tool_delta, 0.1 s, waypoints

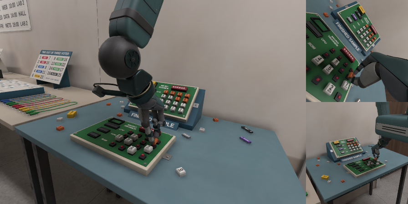R 15 212 377, 15 99 -9, 51 0 86, 3, tips 15 33 125, 16 60 126, 6 43 73. Base. Camera 272, 2 29 96, 100 -5 0

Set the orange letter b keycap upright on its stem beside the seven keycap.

R500500502500500501498t500501500i500499499m500501500 B500500501
